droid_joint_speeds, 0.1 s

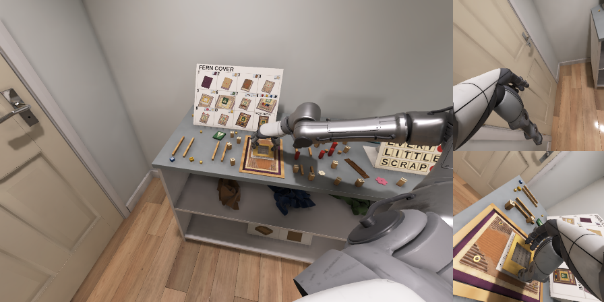R joints 19 93 -40 120 64 -27 0, 566 -468 36, 24 -18 -96, 74 67 6, 57, tips 12 13 134, 26 92 136, 7 82 135, -11 45 63. L joints -12 84 50 132 90 -92 35, 424 498 302, 0 0 -100, -100 0 0, 104, tips 9 10 133, 25 -112 135, 7 -113 135, -11 -113 131. Torso joints 649. Base. Head -29 41. Camera 127 -41 535, 66 -36 -66, -48 -88 0

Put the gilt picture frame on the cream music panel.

[0.00, 0.00, 0.00, 0.00, 0.00, 0.00, 0.00, 0.34, 0.000, -0.011, 0.001, -0.002, 0.010, 0.000, 0.000, 0.027, -0.004, 0.000, -0.004, 0.013, 0.00, 0.00, 0.00, 0.00, 0.00, 0.00, 0.00, 0.00, 0.000, 0.000, 0.000, 0.000, 0.000, 0.000, 0.000, 0.000, 0.000, 0.000, 0.000, 0.000, 0.000, 0.000, 0.000, 0.00, 0.00, 0.00]
